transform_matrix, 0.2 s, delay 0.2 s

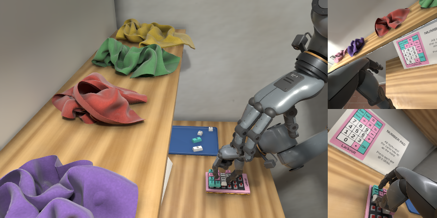R 418 -280 59, 22 -11 -97, 73 -65 24, 11, tips 17 26 123, 25 65 125, 6 44 72, -13 41 64. L 500 0 393, 0 0 -100, -100 0 0, 96, tips 17 13 122, 29 -106 123, 6 -107 125, -18 -107 121. Camera 825 399 715, -27 -84 -47, -95 32 -3
right matrix: 0.652 0.727 0.218 0.418 0.756 -0.645 -0.109 -0.280 0.061 0.236 -0.970 0.059; gripper: 0.011; thumb: 0.017 0.026 0.123; index: 0.025 0.065 0.125; middle: 0.006 0.044 0.072; ring: -0.013 0.041 0.064
left matrix: 0.000 -1.000 0.000 0.500 -1.000 0.000 0.000 0.000 0.000 0.000 -1.000 0.393; gripper: 0.096; thumb: 0.017 0.013 0.122; index: 0.029 -0.106 0.123; middle: 0.006 -0.107 0.125; ring: -0.018 -0.107 0.121

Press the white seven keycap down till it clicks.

right matrix: 0.652 0.729 0.208 0.427 0.756 -0.646 -0.104 -0.286 0.058 0.225 -0.973 0.045; gripper: 0.010; thumb: 0.017 0.028 0.123; middle: 0.006 0.044 0.075; ring: -0.013 0.041 0.067
left matrix: 0.002 -1.000 0.000 0.500 -1.000 -0.002 0.000 0.000 0.000 0.000 -1.000 0.393
